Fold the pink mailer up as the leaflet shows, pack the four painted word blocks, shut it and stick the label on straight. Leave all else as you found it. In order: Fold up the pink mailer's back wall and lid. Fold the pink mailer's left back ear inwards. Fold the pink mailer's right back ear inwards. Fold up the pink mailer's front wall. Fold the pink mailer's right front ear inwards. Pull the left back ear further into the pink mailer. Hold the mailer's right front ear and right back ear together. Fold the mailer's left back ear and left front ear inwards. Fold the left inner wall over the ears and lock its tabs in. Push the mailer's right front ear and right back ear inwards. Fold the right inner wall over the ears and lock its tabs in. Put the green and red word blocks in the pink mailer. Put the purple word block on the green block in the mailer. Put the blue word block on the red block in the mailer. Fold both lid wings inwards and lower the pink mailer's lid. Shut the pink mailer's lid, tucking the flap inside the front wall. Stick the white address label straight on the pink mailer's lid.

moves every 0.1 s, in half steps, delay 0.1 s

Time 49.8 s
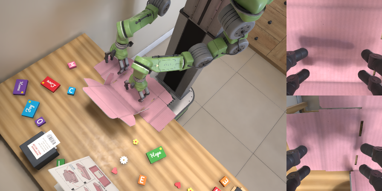C563 R496776430485598485571500430079t518452646i518547647m482548647r482452646e549728501 L525780394500600500571500429079t519548647i518452647m482452646r482547647e596727420

hold
hold
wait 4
B498500500
B490500500
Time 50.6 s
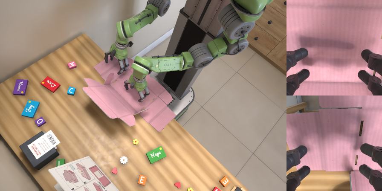C563 R496776430485598485571500430079t518452646i518547647m482548647r482452646e550728501 L525780394500600500571500429079t519548647i518452647m482452646r482547647e597727420

L502498502 B476501500
B462501501
B450502501
B442502501
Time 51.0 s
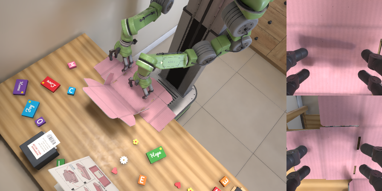C563 R508776442486598485571500430079t518452646i518547647m482548647r482452646e560728511 L537780405500600500571500429079t519548647i518452647m482452646r482547647e608727430

B437502501
B437502501
B440502501
B447502501
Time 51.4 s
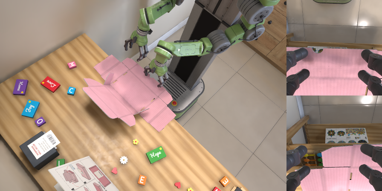C563 R526776458485598485571500430079t518452646i518547647m482548647r482452646e579728528 L555780421500600500571500430079t519548647i518452647m482452646r482547647e626727447

B457501501
B469501501
B482501500
hold
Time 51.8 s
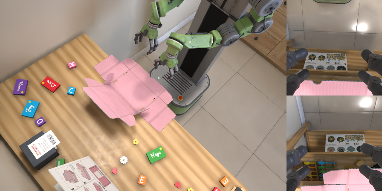C563 R537775468485598485571500430079t518452646i518547647m482548647r482452646e589728537 L566780431500600500571500430079t519548647i518452647m482452646r482547647e637727457

hold
hold
hold
hold
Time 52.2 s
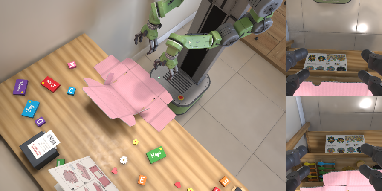C563 R535776466486598485571500430079t518452646i518547647m482548647r482452646e589728537 L564781430500600500571500430079t519548647i518452647m482452646r482547647e637727457

hold
hold
R508508483489500511500 L471496471
R512516466480500520500 L441490440498500502500
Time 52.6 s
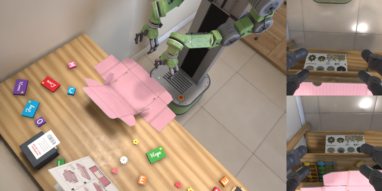C563 R537777465481596481571500430079t518452646i518547647m482548647r482452646e590729539 L561780427500600500571500430079t519548647i518452647m482452646r482548647e634727456

R516520462475500525500 L425486426496500504500
R518520462473500527500 L427486428496500504500
R520520464473500527500 L427484428496500504500
R520518464473500527500 L430484429494500505500
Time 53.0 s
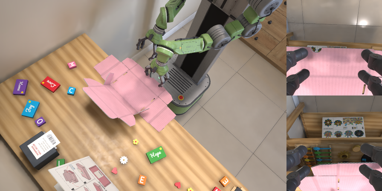C563 R539780457466588466571501430079t518452646i518547647m482548647r482452646e593734548 L547778413499600499571500430079t519548646i518452647m482452646r482548647e618722446

R520518464471500527500 L430484429494500505500
R520518462471500527500 L428486430495500507500
R518520462473500525500 L427486428
R518518464475500525500 L432486431494500505500
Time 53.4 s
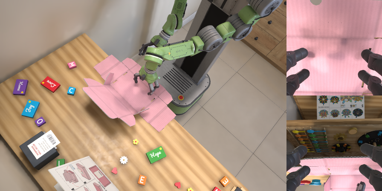C563 R542784448450572451570501429079t518452646i518547647m482548647r482452646e592738554 L532775398497600497571500430079t519548646i518452647m482452646r482548647e603714436

R513510476482500516500 L457488457
hold
L502496500498500504500
hold
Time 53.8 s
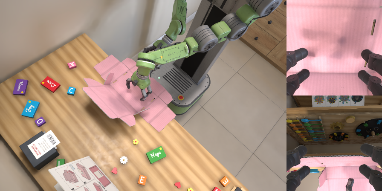C563 R543785445446564446570500429079t518452646i518547647m482548647r482452646e590740555 L526774393496600495571500429079t519548646i518452647m482452646r482548647e598710432

hold
hold
R502500498 L500502498
R502500498
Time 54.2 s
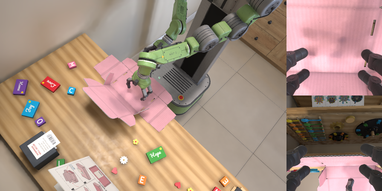C563 R544785445446564446570500429079t518452646i518547647m482548647r482452646e590740555 L526774392495600495571500430079t519548646i518452647m482452646r482548647e598710432

L502500500
hold
hold
hold
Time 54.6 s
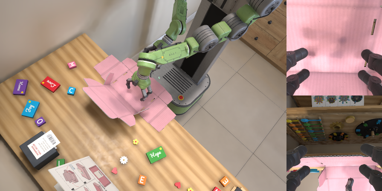C563 R544785445446564446570500429079t518452646i518547647m482548647r482452646e590740555 L526774392495600495571500430079t519548646i518452647m482452646r482548647e598710432

hold
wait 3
R495528494500498500500 L491534493
R486556487 L482568486502500498500
R471556475500498502500 L487574489
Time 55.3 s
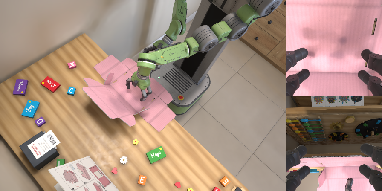C563 R543789444446564446571500429079t518452646i518547647m482548647r482452646e590742553 L525779392495600495571500430079t519548646i518452647m482452646r482548647e594709430

R464536466 L493556495
R477516476 L502542500
R493500491 L508542503
R491472489 L508544503
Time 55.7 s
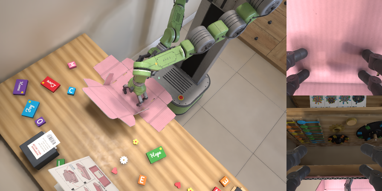C563 R537796439446564445571500430079t518452646i518547647m482548647r482452646e590744547 L523786390495600496571501429080t519548646i518452645m482452646r482548647e591708428

R479446478 L508544503i500500502
R470432469 L510544503t499499501
R463432460
R454446451 L513544505t499499502i500499503
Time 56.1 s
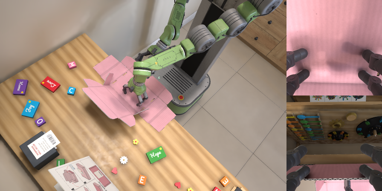C563 R534785436446564445572500430079t518452646i518547647m482548646r482452646e589742542 L523786390495600496571501430080t519549646i518452645m482452646r482548647e591707428

R447462444
R443482438 Lt499499502
R443500440 L513546507
R455514455r500501501
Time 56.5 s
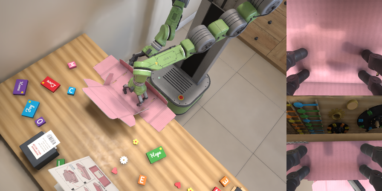C563 R523780424446564445571500430079t518452646i518547647m482548646r482451646e585742529 L523786390495600496572500430080t518548647i518452646m482452646r482548647e591707428

R470520469 Li500499502
R482514482r500501500 Lt500499500
hold
Rt501501501i500501502 L511548507
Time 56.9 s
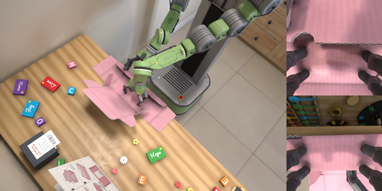C563 R520781422447564445572500431080t518451646i518547645m482548646r482452647e583742526 L523786390494600495571501430080t517548647i518452647m482452646r482548647e592708428

Ri500502502
Rr500499500 L513546507t502498500
R491514491t500501501i500502503 Li500500502
R507502509 L513546509
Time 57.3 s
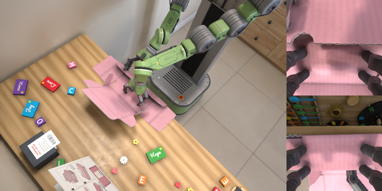C563 R520780422447564445572500431080t519451647i518547646m482548646r482452647e583742526 L523786390494600496571501430081t518548646i518451647m482452646r482548647e592709429

R530492531i500503503
R546498547i500502501 L513546509t501499501
R549506557500502500500i500499499
R521518560506500495500 Li500501502
